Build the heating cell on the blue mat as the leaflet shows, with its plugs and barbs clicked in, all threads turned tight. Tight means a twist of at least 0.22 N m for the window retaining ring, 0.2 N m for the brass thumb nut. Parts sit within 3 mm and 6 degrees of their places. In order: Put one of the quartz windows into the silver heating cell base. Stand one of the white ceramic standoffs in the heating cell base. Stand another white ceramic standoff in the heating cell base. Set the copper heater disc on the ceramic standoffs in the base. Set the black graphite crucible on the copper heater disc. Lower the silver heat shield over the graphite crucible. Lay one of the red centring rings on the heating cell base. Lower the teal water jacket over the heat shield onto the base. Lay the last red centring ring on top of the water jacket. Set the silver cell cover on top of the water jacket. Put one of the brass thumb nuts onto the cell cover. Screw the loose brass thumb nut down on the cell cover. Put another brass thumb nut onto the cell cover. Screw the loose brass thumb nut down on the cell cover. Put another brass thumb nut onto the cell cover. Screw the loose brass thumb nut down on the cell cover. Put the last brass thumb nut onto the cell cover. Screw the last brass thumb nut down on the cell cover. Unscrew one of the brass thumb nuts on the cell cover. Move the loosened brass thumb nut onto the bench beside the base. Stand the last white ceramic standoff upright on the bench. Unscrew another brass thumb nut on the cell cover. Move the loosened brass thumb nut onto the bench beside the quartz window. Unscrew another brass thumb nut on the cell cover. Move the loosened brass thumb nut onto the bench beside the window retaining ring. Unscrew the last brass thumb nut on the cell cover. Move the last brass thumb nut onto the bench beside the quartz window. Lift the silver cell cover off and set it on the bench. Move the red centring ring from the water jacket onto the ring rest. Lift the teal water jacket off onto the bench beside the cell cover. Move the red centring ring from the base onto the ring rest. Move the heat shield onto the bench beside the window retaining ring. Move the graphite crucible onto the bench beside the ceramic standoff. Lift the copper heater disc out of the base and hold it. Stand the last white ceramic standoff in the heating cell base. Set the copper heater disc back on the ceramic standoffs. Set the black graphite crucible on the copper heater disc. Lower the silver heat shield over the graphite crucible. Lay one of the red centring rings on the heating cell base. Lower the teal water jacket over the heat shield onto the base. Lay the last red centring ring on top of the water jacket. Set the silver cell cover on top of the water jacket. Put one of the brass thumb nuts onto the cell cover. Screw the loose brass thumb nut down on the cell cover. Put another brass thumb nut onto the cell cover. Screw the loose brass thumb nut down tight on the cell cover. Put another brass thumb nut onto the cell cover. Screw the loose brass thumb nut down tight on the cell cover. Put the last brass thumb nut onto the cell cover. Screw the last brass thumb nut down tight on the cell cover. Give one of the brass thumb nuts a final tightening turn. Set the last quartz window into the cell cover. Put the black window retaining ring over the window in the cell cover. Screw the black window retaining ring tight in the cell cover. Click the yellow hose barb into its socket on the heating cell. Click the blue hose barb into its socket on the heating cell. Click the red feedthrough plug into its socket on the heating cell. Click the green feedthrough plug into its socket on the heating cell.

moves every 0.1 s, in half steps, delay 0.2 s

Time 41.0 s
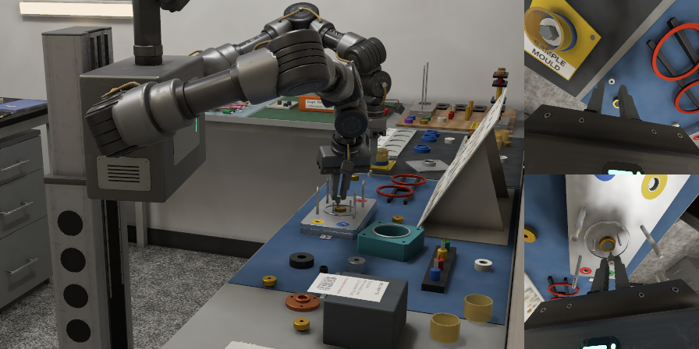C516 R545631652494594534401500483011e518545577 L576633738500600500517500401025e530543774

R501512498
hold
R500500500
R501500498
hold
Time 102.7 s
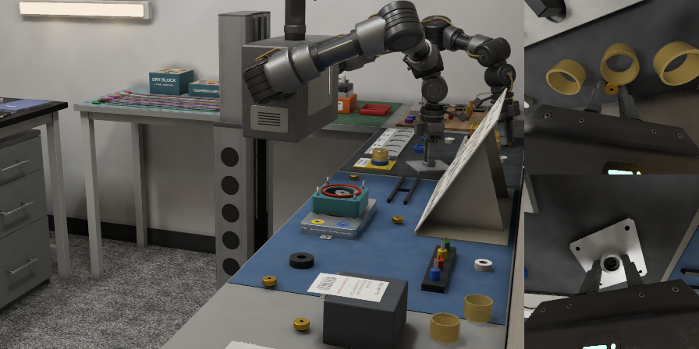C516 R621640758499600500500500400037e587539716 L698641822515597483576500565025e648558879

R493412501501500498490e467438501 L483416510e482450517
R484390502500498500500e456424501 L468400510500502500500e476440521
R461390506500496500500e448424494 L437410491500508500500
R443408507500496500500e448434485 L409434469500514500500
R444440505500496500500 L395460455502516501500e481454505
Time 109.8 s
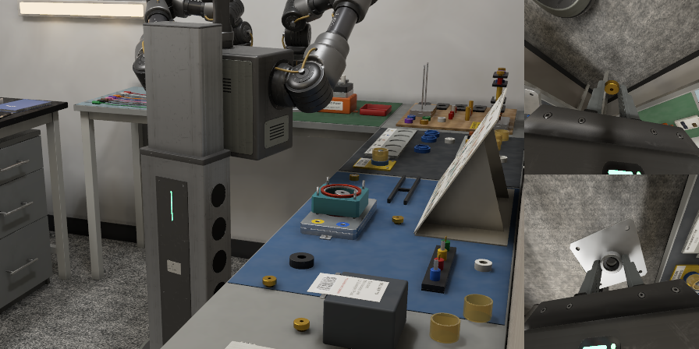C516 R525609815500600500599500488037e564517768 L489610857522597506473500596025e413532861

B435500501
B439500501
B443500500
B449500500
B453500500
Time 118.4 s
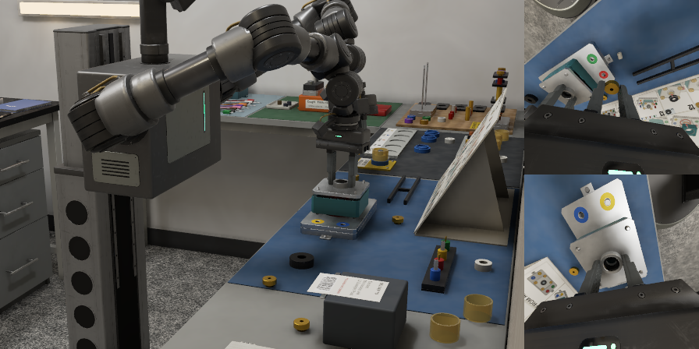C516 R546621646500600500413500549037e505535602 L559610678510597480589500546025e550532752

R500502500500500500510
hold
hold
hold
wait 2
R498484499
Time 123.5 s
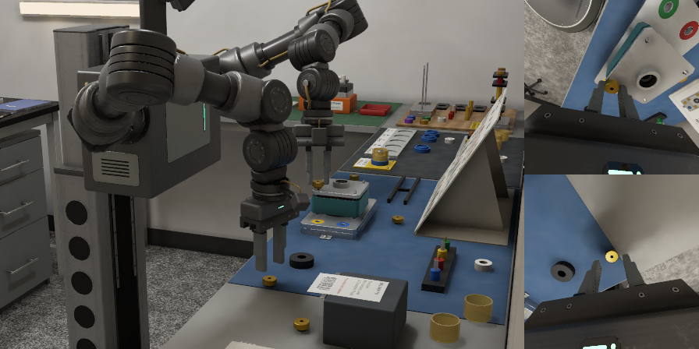C516 R505633558500600499436500423039e455540531 L532619639500597477600500500024e551534711

hold
L502500501504494500500
L501500503513484501500
L499498502521472502500
L499498502527462503500
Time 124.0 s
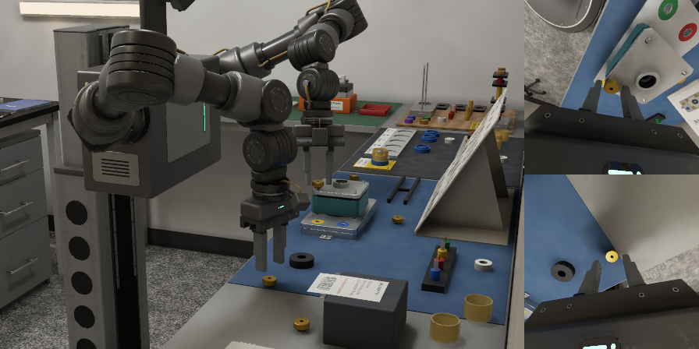C516 R505633558500600499436500423039e455540531 L533619640501598481600500505034e550533709

L499500502524464504500
L499504502520474504487
L499504502512484503500
L499502502
hold
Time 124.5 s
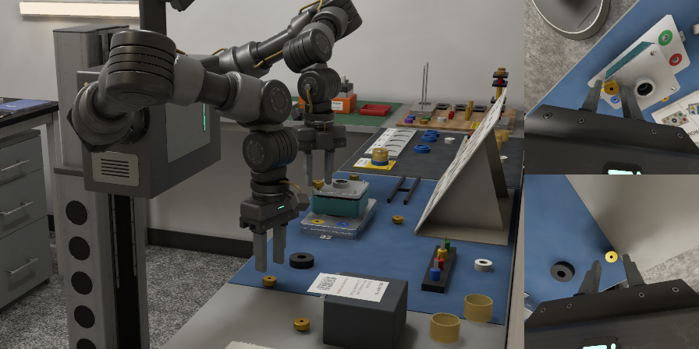C516 R505633557500600499436500423039e455540531 L533619640500600500595500531025e545532697

hold
L499500502500500500495
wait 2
L499500502500550500500
L499500502500598500500e489482500
L501500503500620500500
L501500503502622501500
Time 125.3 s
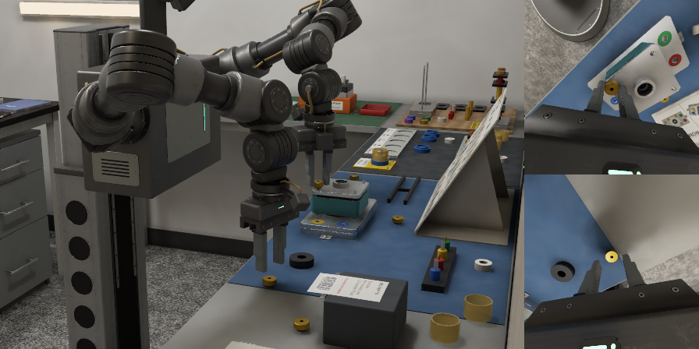C516 R505633557500600499436500423039e455540531 L533619640500600500600500508025e544530698

L501500503502622501500e484478498
L502500501502620501500
L502500501500622500500
L502500501500622500500e482478497
L502500501500622500500
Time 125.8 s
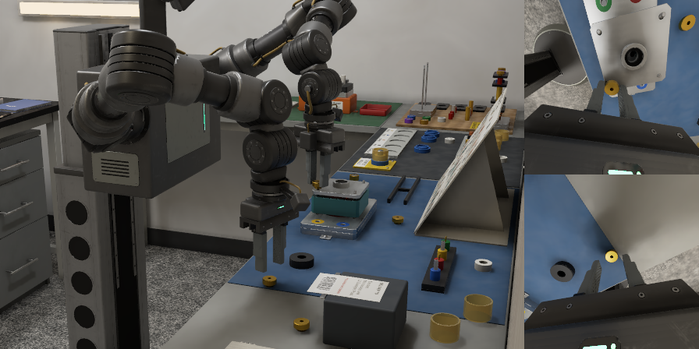C516 R505633558500600499436500423039e455540531 L532619640500600501553501415025e541526697

L502500501500622500500
L503500499500622500500
L503500499500620500500e479478493
L503500499500620500500
L503500499500622500500
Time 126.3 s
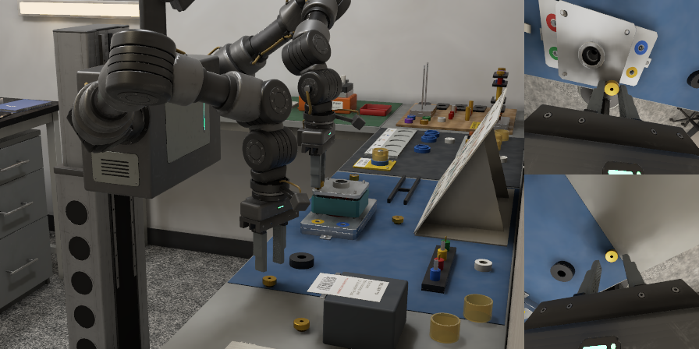C516 R505633558500600499436500423039e455540531 L532619640500600501448500415025e537520696

L503500499500622500500
L501500498500624500500e477478493
L501500498500624500500
L501500498500622500500
L501500498499620502500e476482495
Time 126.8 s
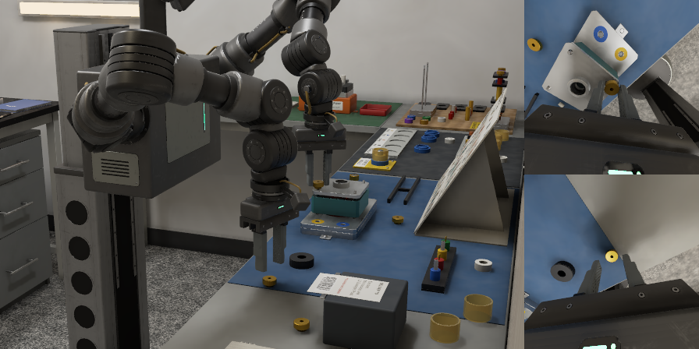C516 R505633558500600499436500423039e455540531 L533619640500600501400500509025e531515695

L501500498499622502500
L501500498500622500500e485490494
L500500500500622500500e496498498
L500498500502622501500
L500498500502614501500
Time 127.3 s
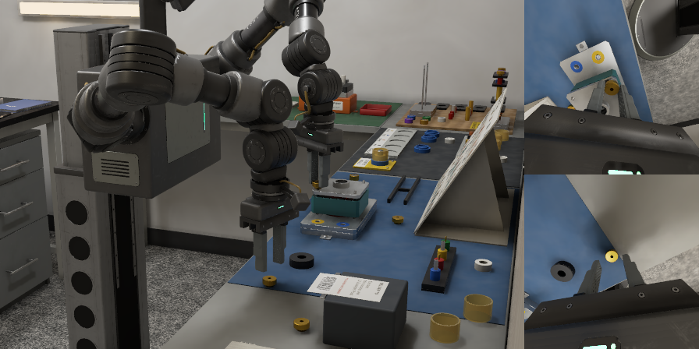C516 R505633558500600499436500423039e455540531 L533619640501600500463500593025e527512693

L500498500502576501500
L500498500500530500510
L500498500500506500500
L500498500500488500500
L500498500500446500500
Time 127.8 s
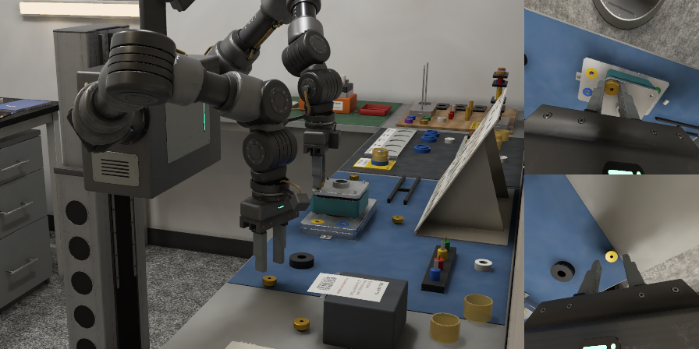C516 R505633557500600499436500423039e455540531 L533619640500600500529500596025e525511693

L500498500500404500500
L500500500500384500500
L499502502500378500500e519514506
L499500502500378500500
L499500502501376498500
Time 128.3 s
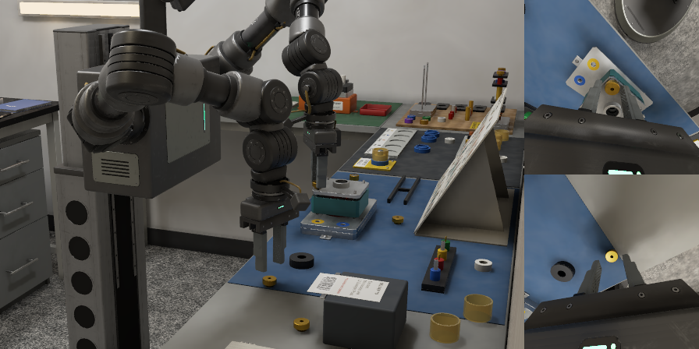C516 R505633558500600499436500423039e455540531 L533619640500600500461500592035e530514694

L500500500499376497500
L500500500499376497500e517516505
L498500499500378500500
L498500499500378500500
L500500500498376499500e517518505
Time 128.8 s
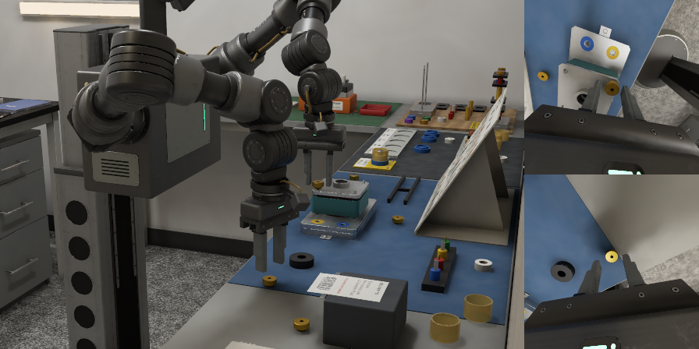C516 R505633558500600499436500423039e455540531 L533619640501600501400501505035e535519696

L502500501498378499500
L500500500500380500500
L500500500500378500500
L500500500501376498500e513516501
L499500502500376500500
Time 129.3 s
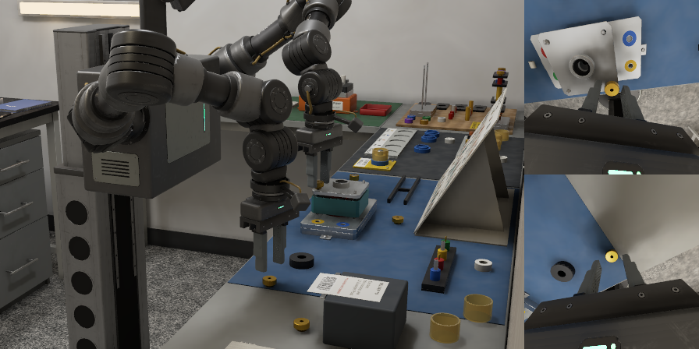C516 R505633558500600499436500423039e455540531 L533619640500600500452500412035e540524697

L499500502500378500500
L500500500500378500500e511516500
L500500500501378498500
L498500499501378498500
L498500499500376500500
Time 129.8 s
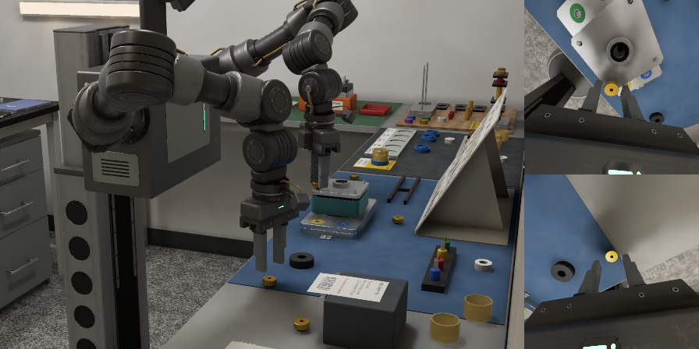C516 R505633558500600499436500423039e455540531 L533619640500600500558500418035e543529697

L500500500498376499500e508510501
L501500503498376499500e497494501
L499498502500384500487
L499500502500426500500
L500500500500468500500
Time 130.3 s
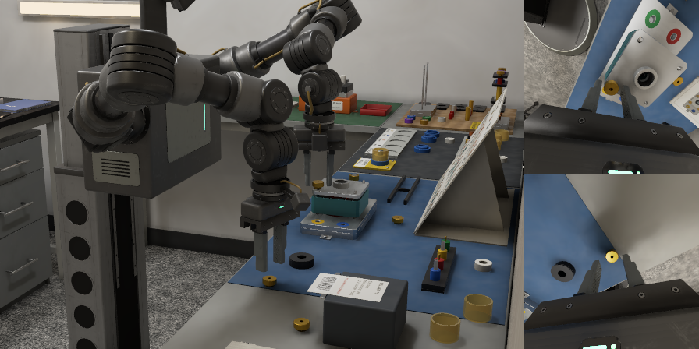C516 R505633558500600499436500423039e455540531 L533619640501600500599499516035e545531698

hold
hold
L500500500500500500495
hold
hold
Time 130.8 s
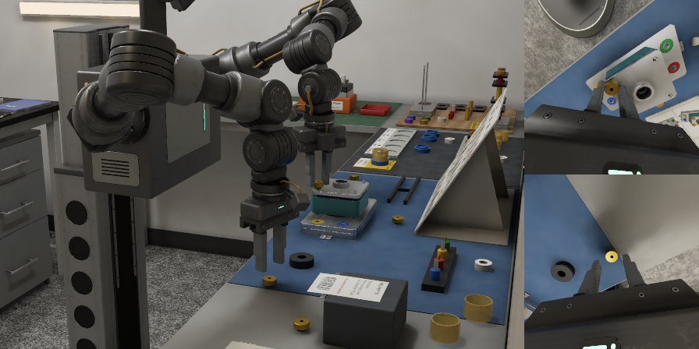C516 R505633558500600499436500423039e455540531 L533619640500600500592500539025e545532698

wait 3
L501500503
hold
hold
L501500503500550500500e492486499
L501502503500600500500
L501502503502622501500
L501502503502624501500e484480498
L501502503500624500500
